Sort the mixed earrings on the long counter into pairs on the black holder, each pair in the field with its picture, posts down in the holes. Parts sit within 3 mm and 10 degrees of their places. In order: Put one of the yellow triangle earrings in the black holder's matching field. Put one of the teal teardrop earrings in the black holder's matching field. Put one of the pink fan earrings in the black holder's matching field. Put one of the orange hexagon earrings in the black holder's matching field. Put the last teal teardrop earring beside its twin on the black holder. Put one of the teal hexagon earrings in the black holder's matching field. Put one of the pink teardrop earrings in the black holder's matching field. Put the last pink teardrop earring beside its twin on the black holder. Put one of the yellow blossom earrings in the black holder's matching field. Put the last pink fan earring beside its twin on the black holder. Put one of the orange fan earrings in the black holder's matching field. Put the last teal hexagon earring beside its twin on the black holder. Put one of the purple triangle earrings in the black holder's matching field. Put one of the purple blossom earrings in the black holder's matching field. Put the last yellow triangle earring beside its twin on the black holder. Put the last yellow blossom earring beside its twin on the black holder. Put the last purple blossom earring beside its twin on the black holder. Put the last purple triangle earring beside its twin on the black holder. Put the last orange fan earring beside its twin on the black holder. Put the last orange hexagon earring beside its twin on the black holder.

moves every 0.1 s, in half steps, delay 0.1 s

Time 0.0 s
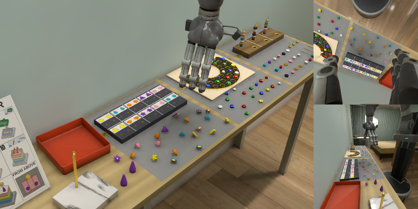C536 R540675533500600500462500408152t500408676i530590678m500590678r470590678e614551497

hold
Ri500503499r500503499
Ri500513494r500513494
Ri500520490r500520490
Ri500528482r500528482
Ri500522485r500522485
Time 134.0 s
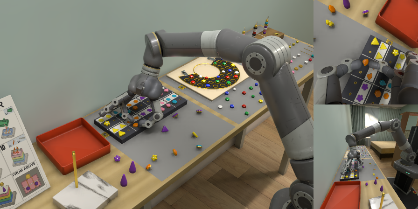C536 R490730531477590464407490535019t500477658i530614666m500519660r470614665e575639492

Ri500507494r500507495
Ri500505496r500504497
R500496500r500502498
R500488500t500501500
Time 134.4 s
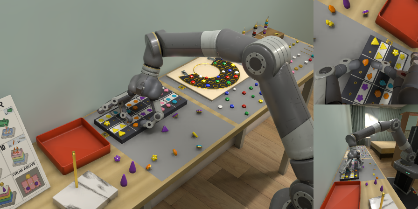C536 R490730531477590464407490535027t500474658i530623658m500523660r470624658e575639492

R506472503502502500500
R519456508506504499500r500503497
R542452519514512499500
R569466530524524498500
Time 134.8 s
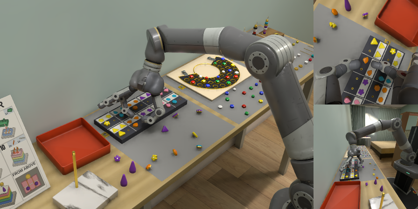C536 R491724532477591466407490536026t500474658i530624657m500523660r470621660e577637489

R588482539530530495500
R594492542532532493500
R594506544533534491500r500504496
R592520544533534489500
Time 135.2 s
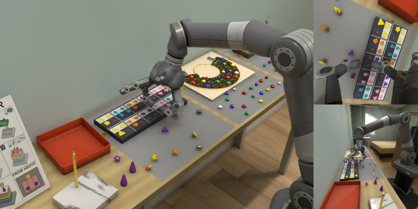C536 R509719541474596491417483553026t500474658i530624657m500524660r470622660e590626476

R573530536525528490500
R546540522517518492500r500503497
R523536510510508495500
R508524503
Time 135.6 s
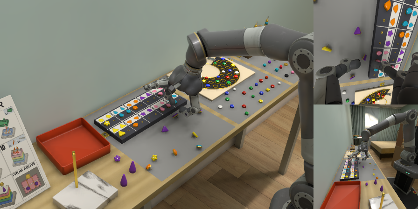C536 R525726549481597515428476565026t500474658i530624657m500524660r470622660e596622467

R502512500
R500504500r500503497
hold
hold
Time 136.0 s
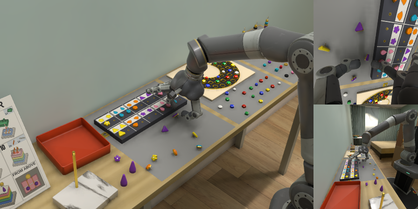C536 R527729549482597516428476565026t500474658i530624657m500524660r470621661e596622468

R498510500r500503497
R498518500
R498522500
R500518500r500503497
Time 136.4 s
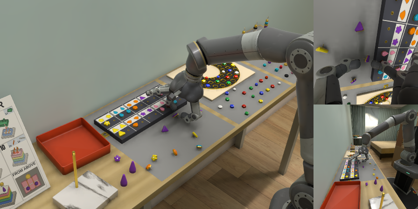C536 R526732550482597516428476565026t500474658i530624657m500524660r470619662e595622468

R500514500
R500508500r500503497
R502504498r500507494
R506502496
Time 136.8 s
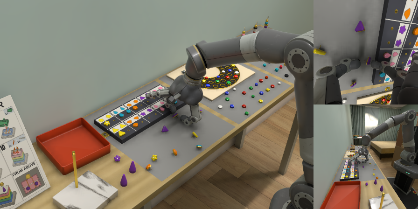C536 R526734550482597516428476565026t500474658i530624657m500524660r470617663e594623469

R509500491
R513500489
R515500487
R515498487
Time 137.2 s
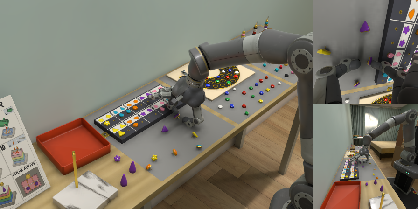C536 R529735547482597516428476565026t500474658i530624657m500524660r470625657e596622468

R515500487
R513500487
R509498491
R505500494
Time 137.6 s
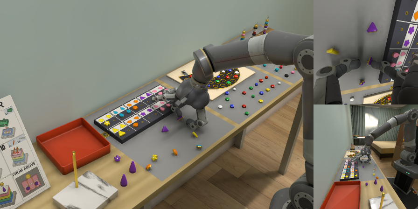C536 R532734545482597516428475565026t500474658i530624657m500524660r470625657e598621465

hold
R500498502
R498492504
R496486504
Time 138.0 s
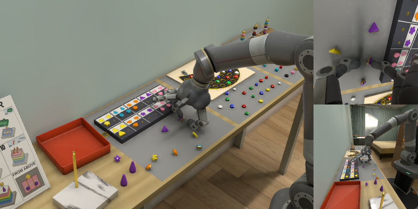C536 R532734544482597516428476565026t500474658i530624657m500524660r470625657e599621465

R496478502
R498476500
R498484500
hold
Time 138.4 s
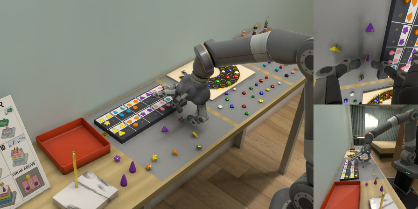C536 R532730545482597516428476565026t500474658i530624657m500524660r470625657e600620464

hold
hold
R500492500
R502482500
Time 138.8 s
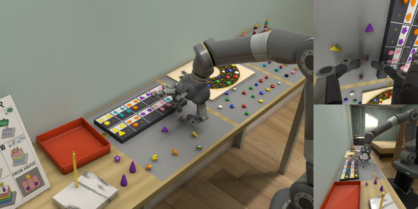C536 R531729545482597516428476565026t500474658i530624657m500524660r470625657e600620464

R503466490498494500500
R508456475492486501500
R516462450484470501500
R524476430476454502500
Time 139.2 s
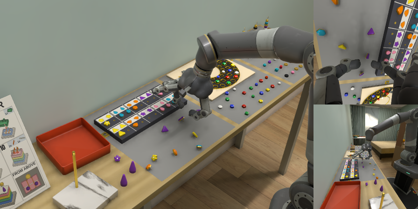C536 R533721541480597511423478560026t500474658i530624657m500524660r470625657e602620461

R527490417470448501500
R525500414468446497500
R525514414469446493500
R523524420471450492500
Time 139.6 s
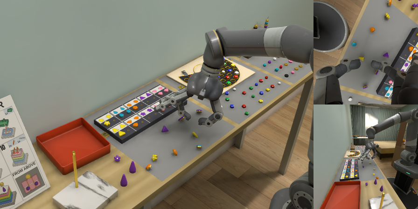C536 R538720522483597483405488528026t500474658i530624657m500524660r470625657e606619459

R515532442477466494500
R509536467486480495500
R505528484
R502514496498498498500
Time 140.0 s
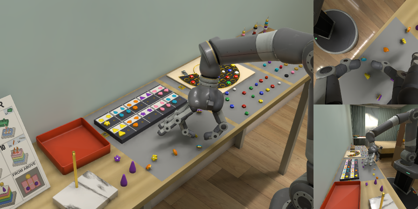C536 R542727510492594467400494507026t500474658i530624657m500524660r470625657e602620462

R502506500
R500502500
hold
hold
R500510500
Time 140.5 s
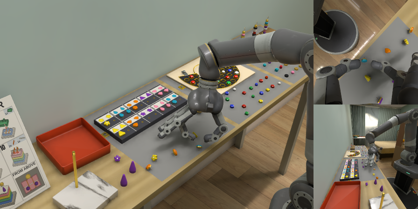C536 R542728510493594466400495507026t500474658i530624657m500524660r470625657e602620463

R500520500500498500500t500501499i500497502m500497499r500498502
R500524500t500502500i500501500m500498500r500499500
R500522500t500502499i500499501m500498499r500499501
R502516500i500496503m500498499r500498502
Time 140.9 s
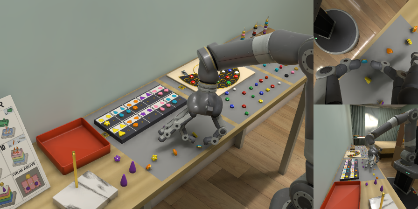C536 R542731510493594466400495506024t500475658i530622658m500522660r470623658e600620464

R500510500i500501500m500499500r500503497
R500506500i500497502m500498500r500500499
R500504500t500500501i500504497m500501501r500503497
hold
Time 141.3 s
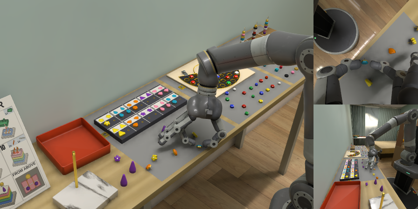C536 R542734510493594466400495506021t500476657i530622659m500521659r470622659e600621465

hold
Rt500504500m500496500
Rt500505500m500495500
Rt500505500m500495500
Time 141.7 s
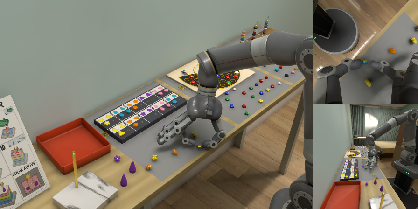C536 R542734510493594466400495506019t500478658i530625657m500520660r470625657e599621465

Rt500504500m500495500
Rt500503500m500495500
Rt500499499m500498499
Rt500500499i500497503m500498498r500495504
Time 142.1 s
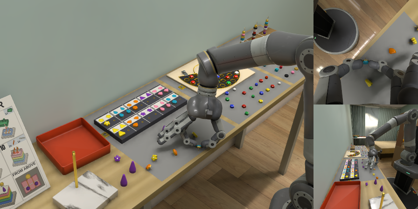C536 R542734510493594466400495506012t500481659i530625657m500516661r470625657e600621465

Ri500495504r500493506
Rt500502499i500495505m500497499r500493506
Ri500496503r500494505
R500498500i500495504r500495504
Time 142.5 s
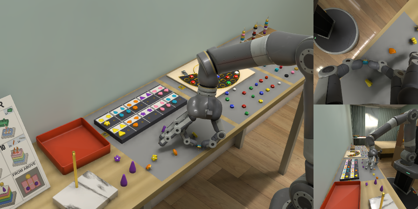C536 R542734510493594466400495506012t500480658i530620661m500516660r470618662e600621465

R500490500i500495504r500496503
R500474500i500495504
R498450504502498500500
R497432512506494499500
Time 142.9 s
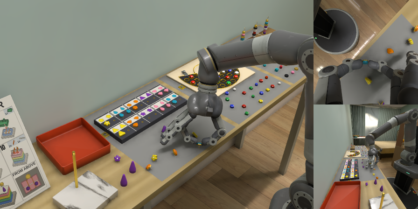C536 R542730510493594466400495506012t500480658i530615665m500516660r470614666e600620464

R493444533514486501500
R487466555524478502500
R482486576533470505500
R481496588539464509500
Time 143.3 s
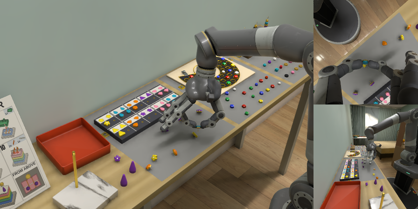C536 R540720520495598480401493491012t500480658i530614666m500516660r470614666e602620461

R482500596543462512500
R482500598544462516500
R484500598542462521500
R484500600540462523500
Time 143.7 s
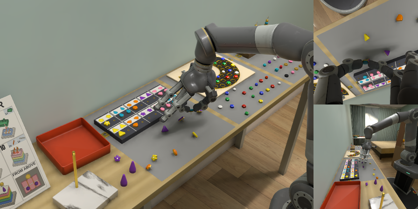C536 R535719542487599508409491461012t500480658i530614666m500516660r470614666e602620462

R484502600538464527500
R484506596537466529500
R489512585530470528500
R494520569524476522500
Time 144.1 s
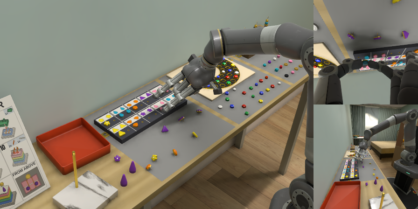C536 R531720563464589526425489435012t500480658i530614666m500516660r470614666e603620466

R498526544515486515500
R500530520509494509500
R499524506
R500512502
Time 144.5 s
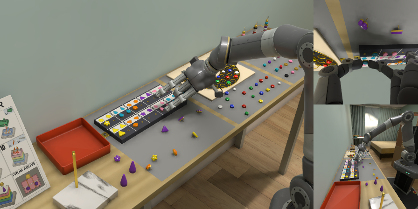C536 R530726572453583530433489427012t500480658i530614666m500516660r470614666e603622473

R500504500
hold
hold
hold
R500504500502498498500
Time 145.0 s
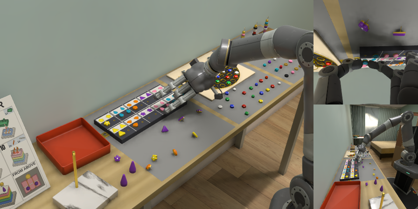C536 R530727572453583531433489427012t500480658i530614666m500516660r470614666e602622473

R498508498502496498500
R498512498502496498500
R500512500
R500510500
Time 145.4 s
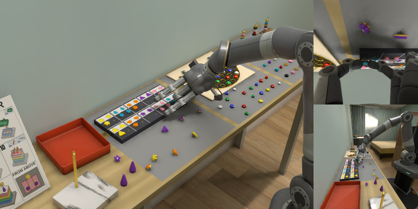C536 R530729572453583531435491425012t500480658i530614666m500516660r470614666e602623474

R500508500
hold
hold
hold
